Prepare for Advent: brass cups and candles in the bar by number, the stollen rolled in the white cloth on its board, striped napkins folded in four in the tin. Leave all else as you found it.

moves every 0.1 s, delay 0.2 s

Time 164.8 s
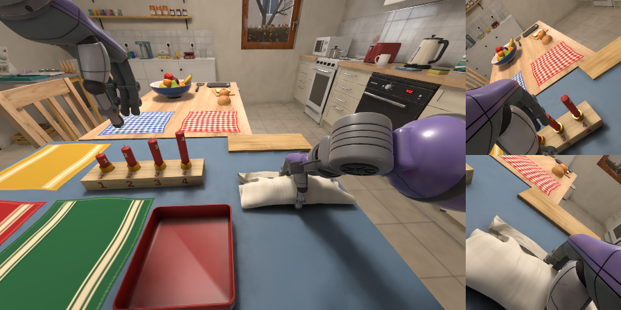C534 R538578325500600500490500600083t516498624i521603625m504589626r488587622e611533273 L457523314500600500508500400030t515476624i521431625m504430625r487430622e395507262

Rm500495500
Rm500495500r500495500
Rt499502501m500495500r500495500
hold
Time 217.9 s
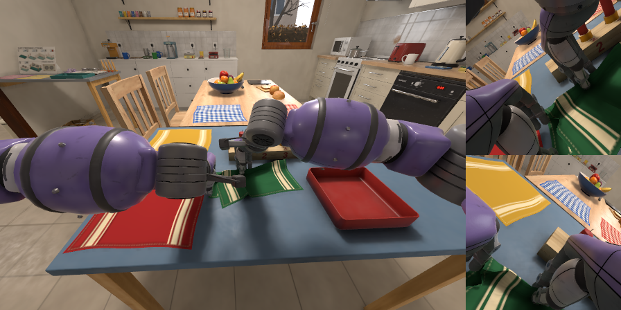C535 R506584347499600501481499598000t516539625i522551626m504548626r487547622e581538293 L484584330499598521505521402035t515478624i521428625m504428625r488428622e411537284

R495500507500503499500 L501502496
R496499506500503499500 L501502496
R496499505500502500500 Lt499505501
R497500505 L500502497
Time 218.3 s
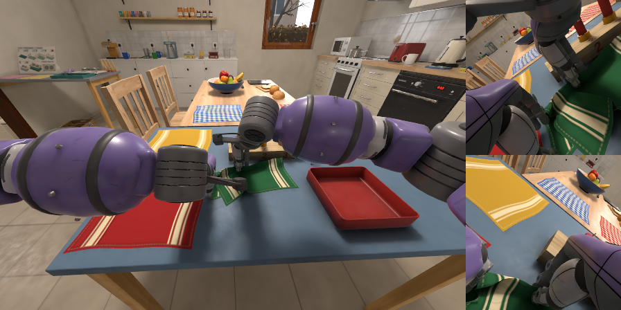C535 R504584349500600500485500599000t516538625i522550626m504548626r487547622e577538295 L485584328499598521505521402035t515478624i521428625m504428625r488428622e411537284

R498500503500501500500
hold
hold
hold
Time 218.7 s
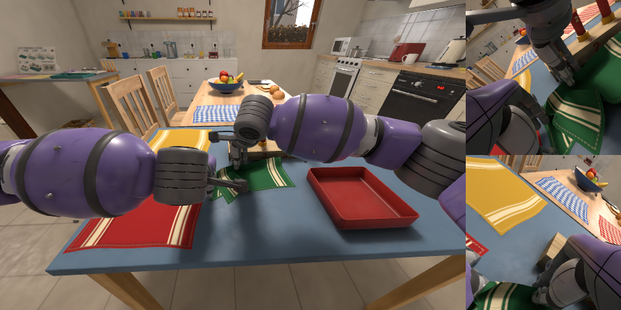C535 R503583351500600500487500599000t516538625i522551626m504548626r487547622e575538295 L485583327499598521505521402034t515478624i521428625m504428625r488428622e411537284

hold
L500500499t498506501
L500498499
L500494498t498506501
L501490497t500501500
L502488497t501496499
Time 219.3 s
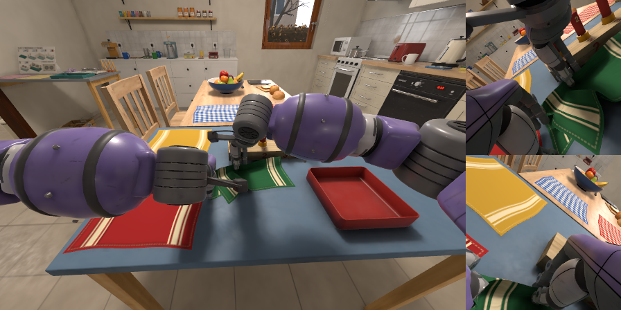C535 R503583351500600500487500599000t516539625i522551626m504548626r487547622e575538295 L485583327499598520505521402039t514482625i521428625m504428625r488428622e411536284

L503488496
L504490496t501497499
L506493496e505493503
hold
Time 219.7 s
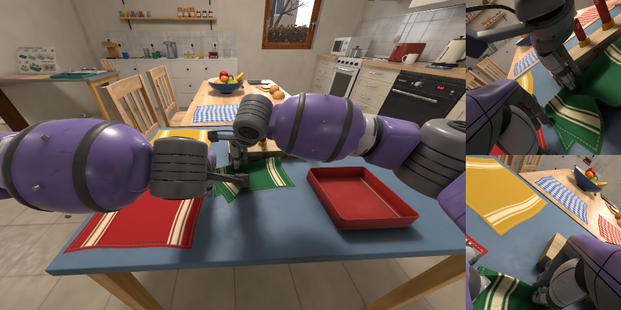C535 R503583351500600500487500599000t516539625i522551626m504548626r487547622e575538295 L486578325499598521505521402036t515479625i521428625m504428625r488428622e412534284

hold
hold
hold
hold
L503504500
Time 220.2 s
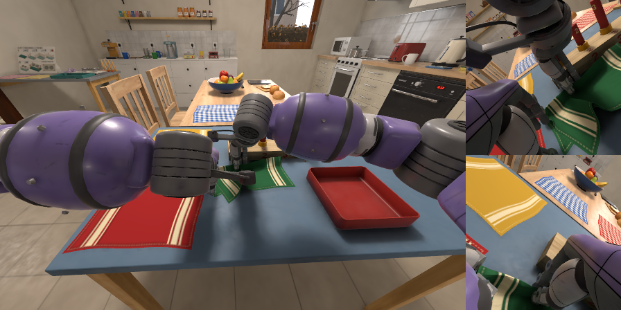C535 R503583351500600500487500599000t516539625i522551626m504548626r487547622e575538295 L487577325499598521505521402035t515479624i521428625m504428625r488428622e413532285

L507507500
L512509501501500500500
L515508502
L517507502
L516507502501500500500
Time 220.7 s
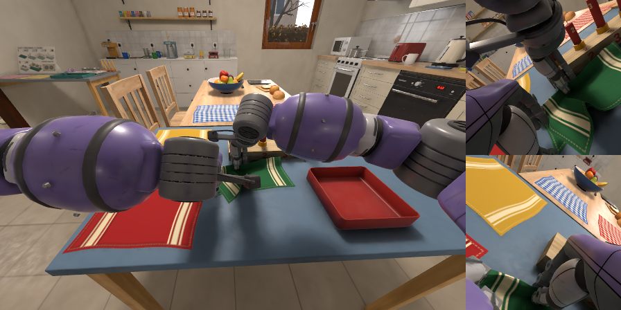C535 R503583351500600500487500599000t516539625i522551626m504548626r487547622e575538295 L490580325499598521505521402035t515479624i521428625m504428625r488428622e417535287

L513506502
L509505501
L505505500
L502504500e502498501
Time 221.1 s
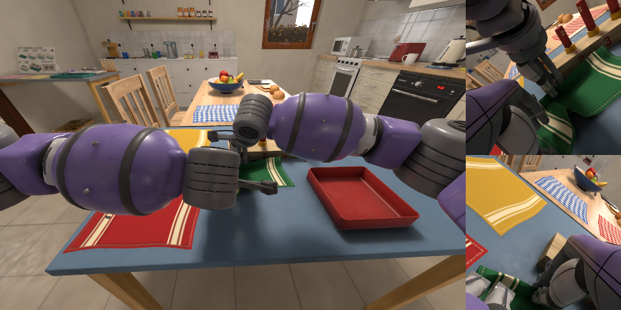C535 R503583351500600500487500599000t516539625i522551626m504548626r487547622e575538295 L496582326499597522505522403035t515479624i521428625m504428625r488428622e422537290

L500503500
hold
L498502500
L497502501
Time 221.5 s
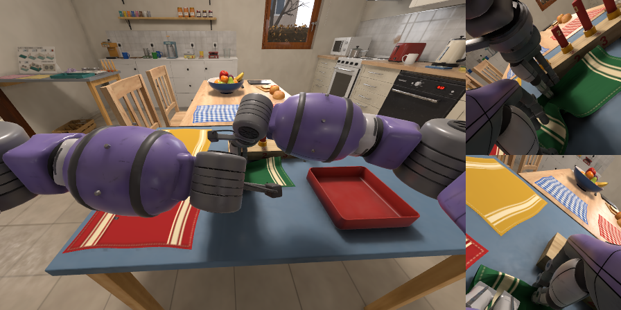C535 R503583351500600500487500599000t516539625i522551626m504548626r487547622e575538295 L497583326499597522505522403035t515478624i521428625m504428625r488428622e423536290

L495502501
L493502502t499501501
L491501502
L490501503
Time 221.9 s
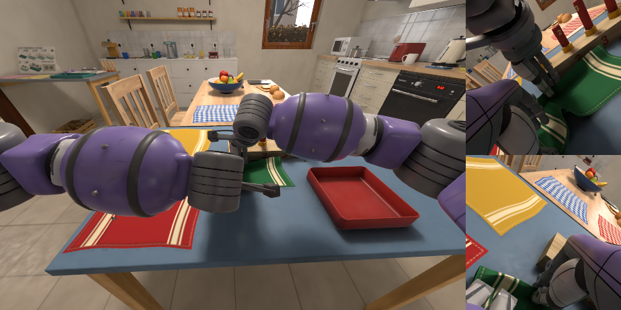C535 R503583351500600500487500599000t516539625i522551626m504548626r487547622e575538295 L496583326499597522505522403034t516477624i521428625m504428625r488428622e421536289

L489502503
L489502503t498502500
L489502504
L490502504t498503500
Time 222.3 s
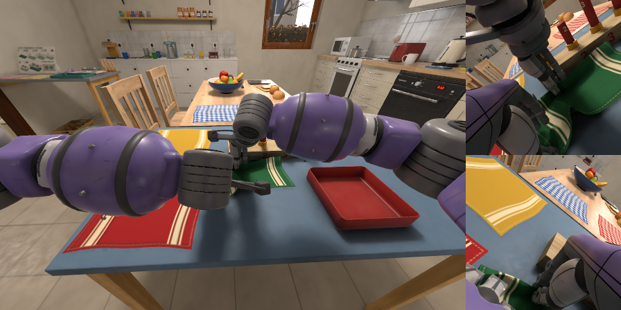C535 R503583351500600500487500599000t516539625i522551626m504548626r487547622e575538295 L492583327499597522505522403034t516477625i521428625m504428625r488428622e417536288

L491502504
L491502504t498503500
L493502503
L494502503
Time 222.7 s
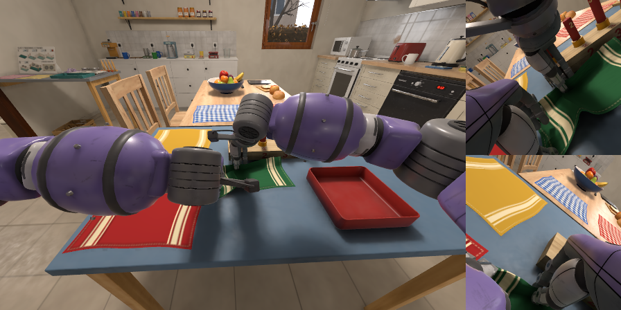C535 R503583351500600500487500599000t516539625i522551626m504548626r487547622e575538295 L489583328499597522505522403035t515478624i521428625m504428625r488428622e414536286

hold
hold
hold
L498502500
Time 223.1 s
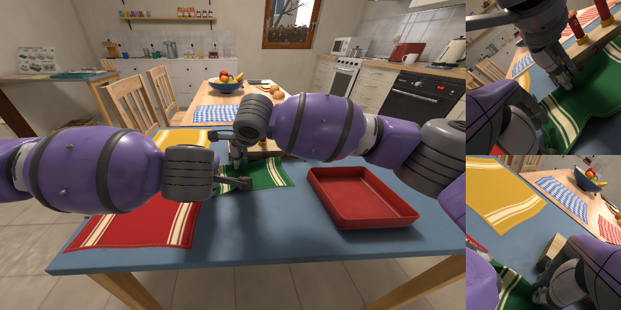C535 R503583351500600500487500599000t516539625i522551626m504548626r487547622e575538295 L487583329499597522505522403036t515479624i521428625m504428625r488428622e413537285

L496502501t498501501
L495502502
L495502502
L495502502
L496503501
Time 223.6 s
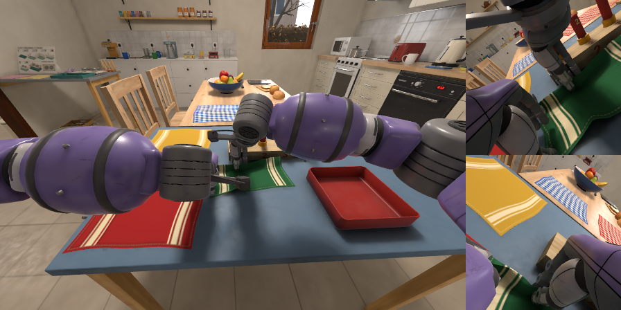C535 R503583351500600500487500599000t516539625i522551626m504548626r487547622e575538295 L486583330499597522505522403035t515478625i521428625m504428625r488428622e412537285

Lt499502500
L499503500
hold
Lt499502500
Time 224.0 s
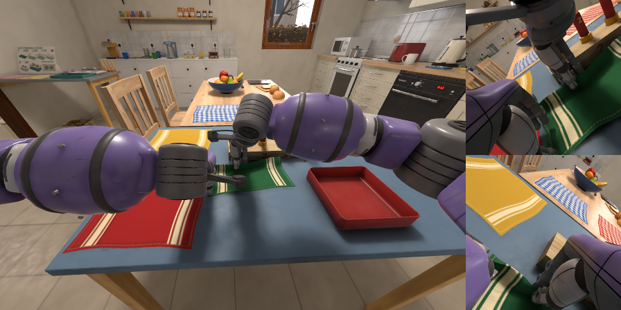C535 R503583351500600500487500599000t516539625i522551626m504548626r487547622e575538295 L485583330499597522505522403035t515478625i521428625m504428625r488428622e411537284

hold
R500501501501500500500t500510496i498497499m500502499r500506501
R500500500502500500500t499495499i499513502m500512501r500513501
R500500500502500501500t499484499i500520500m500520501r500523500
R500498500503500501500t500481500i500520500m500522501r500517500 Lt500502499
R500496499t500486500i500514499m500514499r501508499
R500493499502500500500t500495500i500506499r500505499 Lt500502500
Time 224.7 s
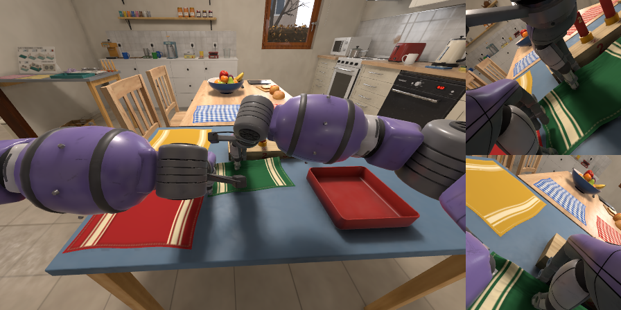C535 R503583351499600503487497599024t515526625i521566627m504565627r487568622e576538295 L485583330499597522505522403035t515478624i521428625m504428625r488428622e411537284

R501490499i500501499m500504499
R502487498m500502499
R505484496
R507482495m500499500
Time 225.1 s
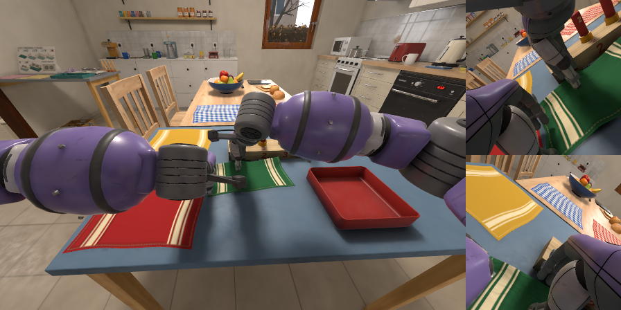C535 R503579350499600505487495599036t515521625i521572626m504573625r487572621e577536294 L485583330499597522505522403035t515478624i521428625m504428625r488428622e411537284

R513481494
R518483492498500500500
R525486492497500499500
R528489492 Lt499501501
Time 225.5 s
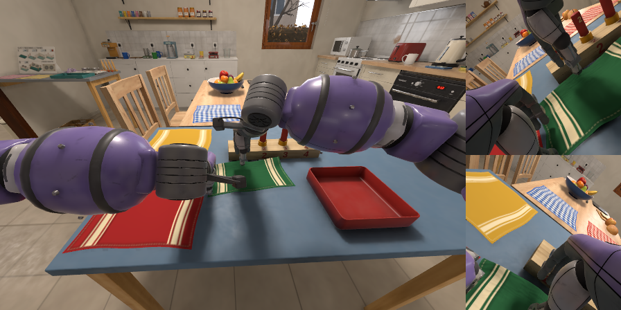C535 R508571347499600504487496599036t515521625i521572626m504572625r487572621e582533292 L485583330499597522505522403035t515478624i521428625m504428625r488428622e411537284

R527493493497500500500
R523497495497500500500 L500502500
R514499497
hold
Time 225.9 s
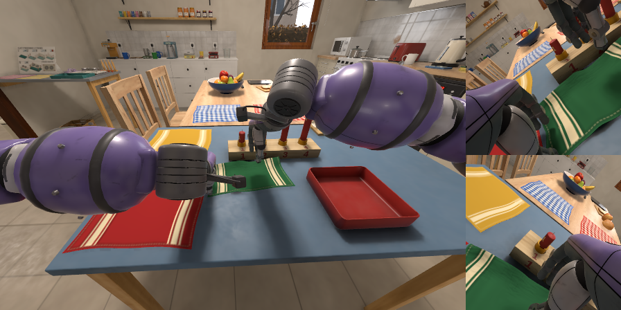C535 R521563344499600501487499599036t515521625i521572626m504572625r487572621e593526287 L487578330499597522504522403035t515478625i521428625m504428625r488428622e413531284

hold
hold
hold
R499500501500503500500t500498500i500502500m500502500r500502500 L500499500t500504500i500498500m500498500r500497500e500495500
R499500500500506500500 L500494500499501500500t500505500
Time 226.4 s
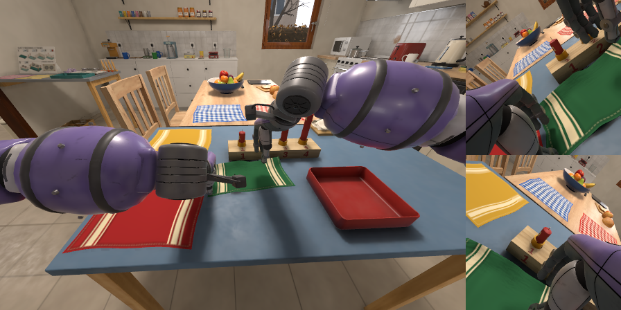C535 R520568344500600500487500599036t515521625i521572626m504572625r487572621e591531287 L485583330499597522505522403035t515478625i521428625m504428625r488428622e411537284

R499500500500509500500m500502500 L500488501498501500500t500505500i500498500
R499500499500511500500 L499483500498500500500t500501500
R498500500500514500500 L495480500498500500500t500499500
R497500499500517500500 L489480499497500500500t500498500
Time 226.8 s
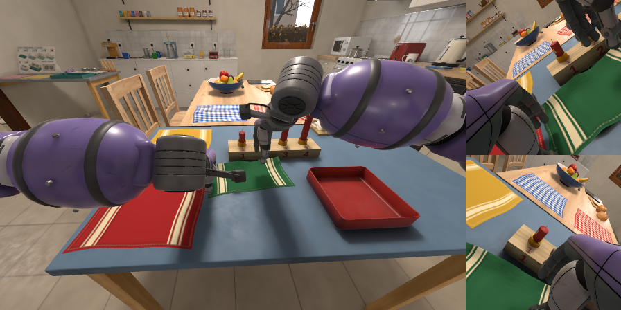C535 R520568344500600500498500600039t515520625i521574626m504574625r487574621e589531288 L485579330499598520504520402042t515483625i521426625m504426625r488425622e411533284

R497500499500518500500 L482485497496500500500
R496500499501518499500 L478490496497500500500
R497501499500518499500 L475495496497500500500e478496483
R497501499500519500500 L474496496e479496482
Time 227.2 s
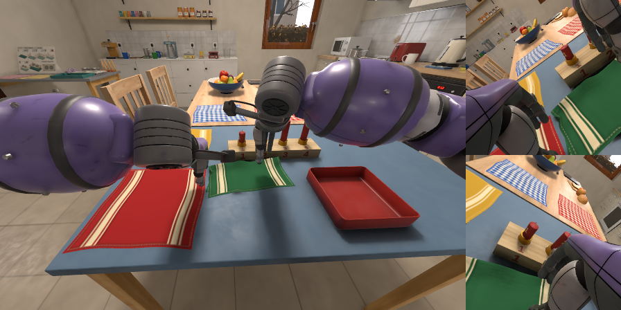C535 R519568344500600500523500597039t515520625i521574626m504574625r487574621e583530291 L478573329499599516504516401040t515481625i521426625m504426625r488425622e405530280

R497501499500518500500 L474497496498500500500e479498481
R496502498500518500500e482490506 L474497496498501500500e480498480
R496502499500518500500e482485505 L475496496497501500500e480501480
R496501499500518500500e481484504 L474496496e482501480
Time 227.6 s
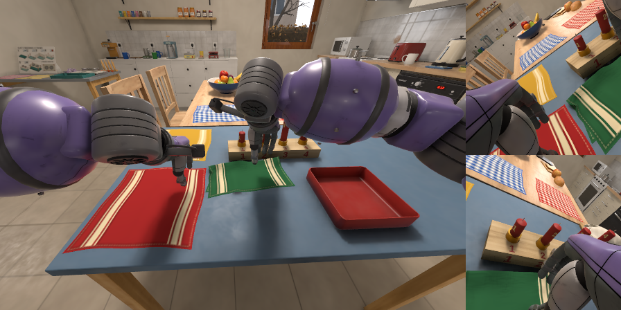C535 R520563342500600500548500588039t515520625i521574626m504574625r487574621e578523293 L470566327499599513503513401040t515481625i521426625m504426625r488425622e399524272

R496502499500518500500e481486504 L475497496498500500500e482501479
R496502499500518500500e480486503 L474497496498500500500e484499479
R496502499500518500500e479487503 L474496495497500500500
R496502499500518500500e480487502 L475496496
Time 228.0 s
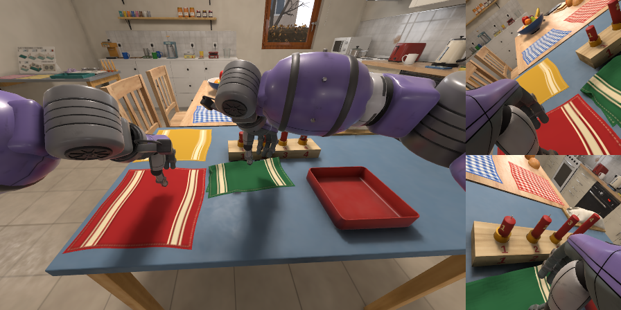C535 R516570343500600501569500573039t515520625i521574626m504574625r487574621e568522296 L457570326499600510503510401040t515481625i521426625m504426625r488425622e389530264

R496504499500518500500e480490502 L475497496498500500500
R496504499500518500500e479491502 L474496496498500500500
R496503499500518500500 L474495496497500500500
R496503499500518500500 L475496496
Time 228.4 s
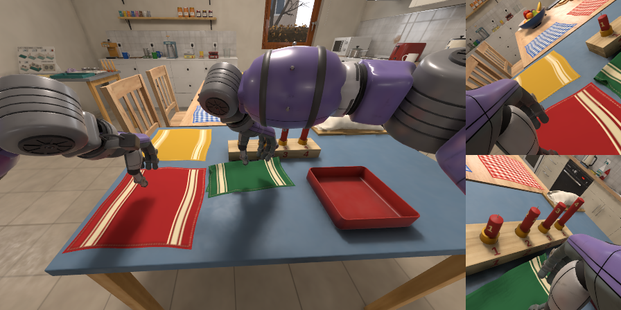C535 R514568340500600501585500553039t515520625i521574626m504574625r487574621e560515294 L446566321500600507503507400040t515481625i521426625m504426625r488425622e383527252

R497505500500519500500 L475497496498501500500
R496506500500518500500 L474497496498501499500
R497506499500516500500 L475497496498500500500
R497507499500514500500e479481496 L477497496498500500500e497501490
